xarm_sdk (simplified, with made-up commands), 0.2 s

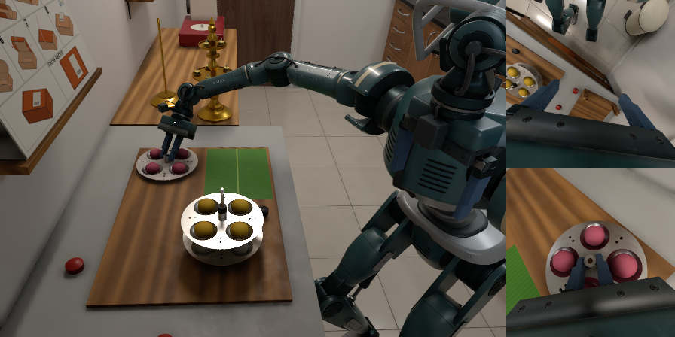R 518 -573 43, 53 41 -74, 61 -79 0, 20. L 309 170 391, 0 0 -100, 0 100 0, 110. Base. Camera 740 453 729, -37 -72 -58, -90 44 3
right.set_servo_cartesian([518.1, -572.8, 43.0, -179.8, -42.1, 37.4])
right.set_gripper_position(154)
left.set_servo_cartesian([308.6, 170.0, 391.0, 180.0, -0.1, 180.0])
left.set_gripper_position(850)
base.move(0.0, 0.0, 0.0)

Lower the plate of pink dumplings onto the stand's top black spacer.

right.set_servo_cartesian([518.6, -571.5, 55.0, -179.8, -42.2, 37.4])
right.set_gripper_position(4)
left.set_servo_cartesian([308.5, 170.1, 391.0, 180.0, -0.1, 180.0])
base.move(-0.1, 0.0, 0.0)
